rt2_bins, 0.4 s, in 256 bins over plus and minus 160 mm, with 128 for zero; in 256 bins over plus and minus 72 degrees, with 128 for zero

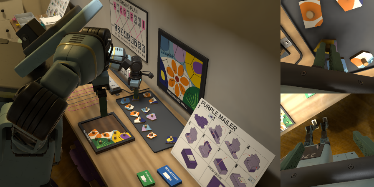R 256 -201 1293, 0 0 -100, 0 -100 0, 110. L 515 499 829, 0 0 -100, -41 -91 0, 11. Base. Camera 188 -1056 1873, 19 82 -54, 97 -22 0

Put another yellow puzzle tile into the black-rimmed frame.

0 128 128 128 128 128 128 0 123 118 157 128 128 117 238 128 128 128
